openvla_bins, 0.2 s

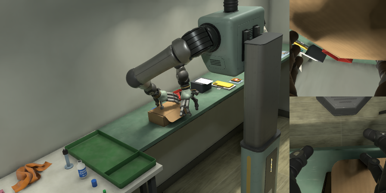R 297 90 1944, 28 94 19, -70 33 -63, 126, tips 0 -50 145, 23 47 147, 0 103 128, -23 45 148. L 154 42 2017, 52 37 77, -85 31 43, 121, tips 0 70 145, 23 -68 146, 0 -69 146, -23 -68 146. Base. Camera 1798, -11 -91 -40

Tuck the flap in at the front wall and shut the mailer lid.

125 135 135 139 121 139 255 128 128 128 128 128 128 128 128 128 128 131 127 127 125 129 118 130 121 244 128 128 128 128 128 128 128 128 128 128 128 128 128 128 128
